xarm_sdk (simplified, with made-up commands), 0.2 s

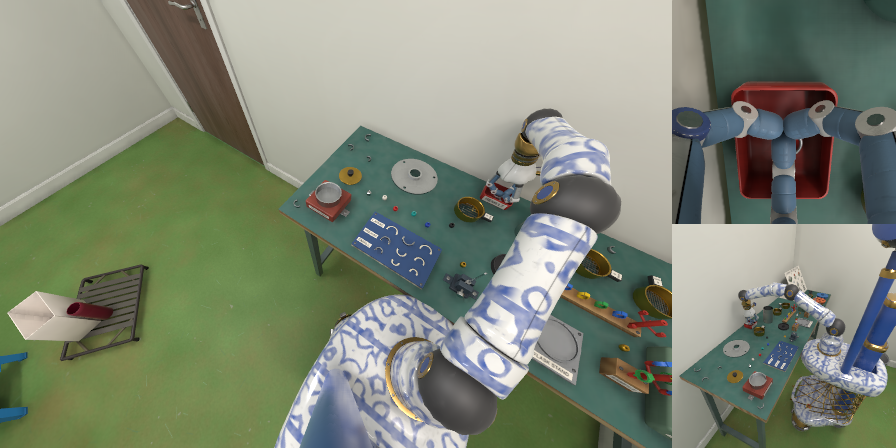R 675 -9 22, 0 -26 -97, -87 48 -13, 3, tips 0 -9 132, 8 4 132, -9 5 133. Base. Camera -6 189 626, 40 28 -87, 58 -82 0
arm.set_servo_cartesian([675.1, -9.3, 21.8, -172.4, -12.7, -120.3])
arm.set_gripper_position(18)
arm.move_thumb(0.0, -9.5, 132.2)
arm.move_index(8.0, 3.7, 132.0)
arm.move_middle(-8.9, 4.8, 132.9)
base.move(0.0, 0.0, 0.0)

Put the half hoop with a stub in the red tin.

arm.set_servo_cartesian([675.1, -9.3, 21.9, -172.4, -12.7, -120.3])
arm.set_gripper_position(47)
arm.move_thumb(0.0, -12.5, 132.2)
arm.move_index(11.0, 5.7, 133.0)
arm.move_middle(-10.9, 5.8, 132.9)
base.move(-0.1, 0.0, 0.0)
